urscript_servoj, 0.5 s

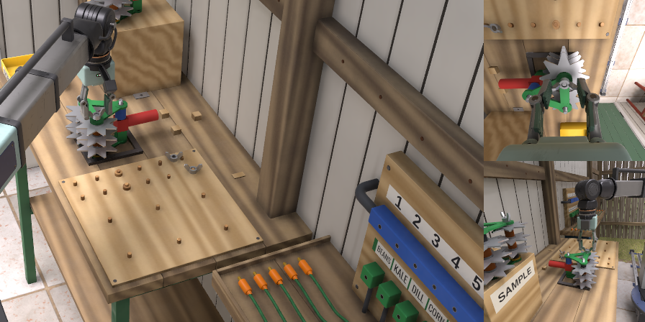R joints 42 92 138 139 0 -92 135, 593 -497 106, 0 0 -100, -4 100 0, 43. Torso joints 665. Base. Camera -866 -1 1184, 67 -41 -62, -46 -88 10
servoj([0.7405, 1.6090, 0.138, 0.139, -0.0019, -1.6111, 2.3645])
rq_move(141)
set_torso([0.665])
set_base([0.000, 0.000, 0.0000])

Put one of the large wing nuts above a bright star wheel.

servoj([0.7409, 1.6085, 0.139, 0.139, -0.0006, -1.6116, 2.8980])
rq_move(101)
